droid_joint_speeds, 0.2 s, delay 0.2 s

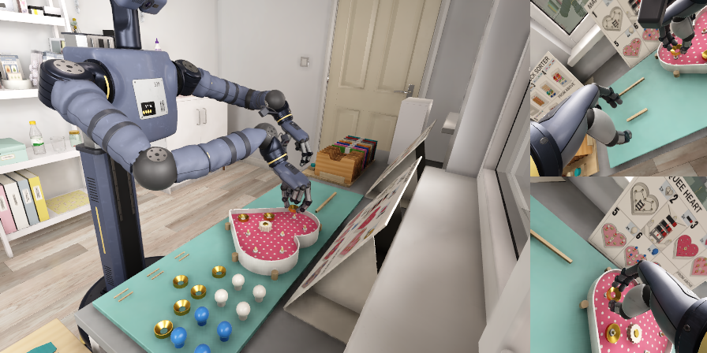R joints 64 10 -74 84 28 -86 72, 603 22 82, 0 -1 -100, 100 -8 0, 23, tips 15 25 124, 24 63 126, 6 63 125, -10 43 56, -22 42 51. L joints 54 61 -56 119 50 -72 45, 521 245 142, 0 0 -100, -99 16 0, 56, tips 15 -11 124, 24 -82 126, 6 -82 125, -10 -40 66, -22 -39 59. Torso joints 647. Base. Camera 804 -716 489, -35 85 -39, 92 40 6

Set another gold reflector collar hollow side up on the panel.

[0.00, 0.00, 0.00, 0.00, 0.00, 0.00, 0.00, 0.91, 0.000, 0.000, 0.000, 0.000, 0.000, 0.000, 0.000, 0.000, 0.000, 0.000, 0.000, 0.000, 0.000, 0.000, 0.000, 0.00, 0.00, 0.00, 0.00, 0.00, 0.00, 0.00, 0.42, 0.000, 0.000, 0.000, 0.000, 0.000, 0.000, 0.000, 0.000, 0.000, 0.000, 0.000, 0.000, 0.000, 0.000, 0.000, 0.000, 0.000, 0.000, 0.00]
